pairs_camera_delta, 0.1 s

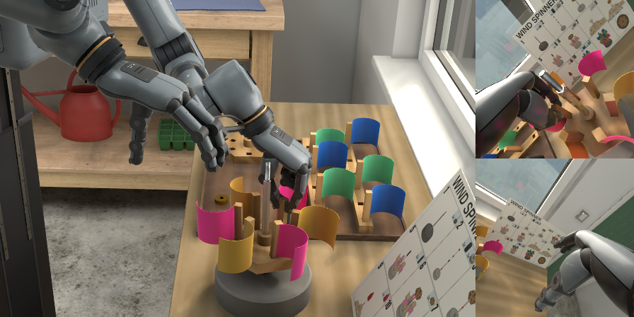R -78 -6 938, 19 90 40, 94 -4 -35, 96, tips 17 -13 122, 29 106 123, 6 107 125, -18 107 121. L 80 76 1254, -3 89 46, -96 -15 23, 0, tips 17 -35 123, 24 -56 125, 6 -45 64, -14 -43 56. Base. Camera 812, 2 -88 -47

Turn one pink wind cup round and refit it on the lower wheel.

R: position x=+0 y=+0 z=+0 thumb thumb_x=+0 thumb_y=+0 thumb_z=+0 index index_x=+0 index_y=+0 index_z=+0 middle middle_x=+0 middle_y=+0 middle_z=+0 ring ring_x=+0 ring_y=+0 ring_z=+0 | L: position x=+0 y=+0 z=+1 rotation rx=+0.2 ry=-0.1 rz=+0.0 thumb thumb_x=+0 thumb_y=+1 thumb_z=+0 index index_x=+0 index_y=+0 index_z=+0 middle middle_x=+0 middle_y=+0 middle_z=+0 ring ring_x=+0 ring_y=+0 ring_z=+0 | base forward=+0 left=+0 turn_left=+0.0
